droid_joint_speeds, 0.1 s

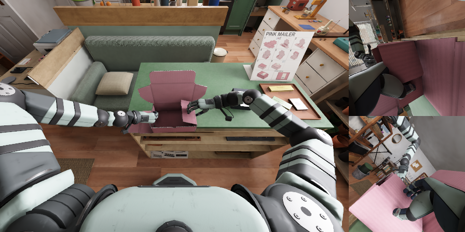R joints 65 54 110 95 43 -42 -130, 461 -99 939, -3 56 -83, -4 83 56, 42, tips 12 12 105, 18 67 105, 4 67 105, -10 68 102. L joints 119 40 18 122 -20 10 -153, 480 120 885, 74 -11 -66, 21 97 7, 0, tips 13 -32 104, 17 -42 104, 4 -40 105, -10 -42 100. Torso joints 721. Base. Head 0 57. Camera 123 -2 1441, 54 0 -84, 0 -100 0

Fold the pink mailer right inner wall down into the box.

[0.42, -0.18, -0.25, 0.13, 0.41, 0.54, 0.12, 0.43, 0.000, 0.000, 0.000, 0.000, -0.013, 0.000, 0.000, 0.000, 0.000, 0.000, 0.000, 0.000, 0.00, 0.00, 0.00, 0.00, 0.00, 0.00, 0.00, 0.99, 0.000, 0.000, 0.000, 0.000, 0.000, 0.000, 0.000, 0.000, 0.000, 0.000, 0.000, 0.000, -0.001, 0.000, 0.000, 0.00, 0.00, 0.00]
